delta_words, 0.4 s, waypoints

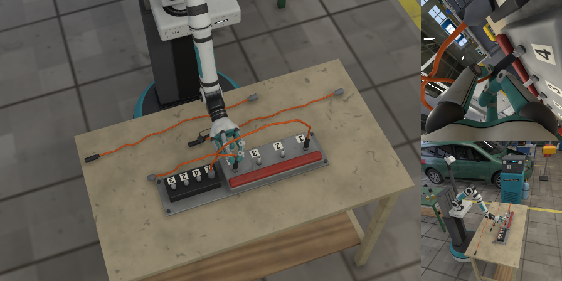R 4 1707 1021, 30 30 -90, 95 0 31, 13, tips 0 -7 147, -20 6 94, 11 18 146, -7 13 145, -37 -12 146. Base. Camera 2618, -4 84 54, 100 4 0

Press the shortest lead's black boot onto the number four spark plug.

R right 1 down 1 tipaway 0 close 13t500526479i500500500m492487492r507486491l499500501 B500500500
